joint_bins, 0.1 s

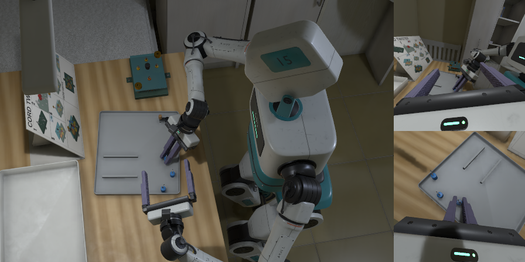R joints 62 35 -78 127 -135 84 58, 425 -51 25, 41 23 -88, 49 -87 0, 17. L joints 31 45 -14 105 -53 72 -37, 438 108 259, 2 -99 -10, -94 -6 33, 128. Torso joints 308. Base. Camera 491 847 1814, -9 -49 -87, -99 10 5

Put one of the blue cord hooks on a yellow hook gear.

131 129 132 130 134 132 128 1 128 128 128 128 128 128 128 255 128 128 128 128
